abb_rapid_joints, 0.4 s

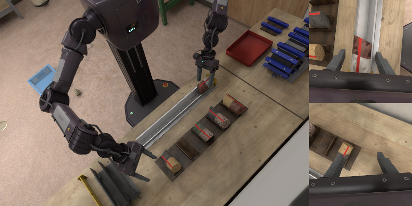R joints 35 61 -20 87 -74 -11 -116, 589 -367 165, 49 30 -82, 51 -86 -1, 76. L joints 69 66 -97 123 -38 -15 -140, 417 118 61, 27 -47 -84, -95 -2 -30, 68. Torso joints 718. Base. Camera 861 -377 982, -49 22 -84, 64 75 -18
T_ROB_R: MoveAbsJ [34.8,60.5,-19.5,87.4,-73.6,-11.1,-116.4], vmax, fine, tool0;
T_ROB_R: g_MoveTo 75.9;
T_ROB_L: MoveAbsJ [69.1,65.7,-97.0,122.7,-38.0,-14.9,-140.1], vmax, fine, tool0;
T_ROB_L: g_MoveTo 68.0;
Set_torso [717.8];
Set_base [0.0,0.0,0.0];

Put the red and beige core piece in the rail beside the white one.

T_ROB_R: MoveAbsJ [36.5,51.4,-25.3,91.1,-71.3,-20.3,-107.1], vmax, fine, tool0;
T_ROB_L: MoveAbsJ [76.3,72.4,-91.7,127.7,-47.5,-10.9,-121.7], vmax, fine, tool0;
T_ROB_L: g_MoveTo 71.0;
